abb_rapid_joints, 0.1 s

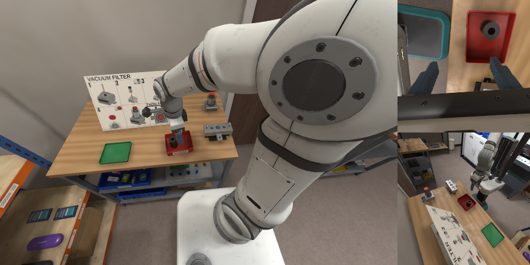R joints -34 1 126 0 53 109, 362 200 187, 0 0 -100, 97 24 0, 80. Torso joints 483. Camera -2 143 657, 61 -5 -79, -9 -100 0
MoveAbsJ [-33.5,0.9,126.1,-0.1,52.8,109.4], vmax, fine, tool0;
g_MoveTo 80.0;
Set_torso [483.4];

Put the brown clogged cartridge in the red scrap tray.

MoveAbsJ [-33.4,-2.8,128.7,-0.1,54.4,109.4], vmax, fine, tool0;
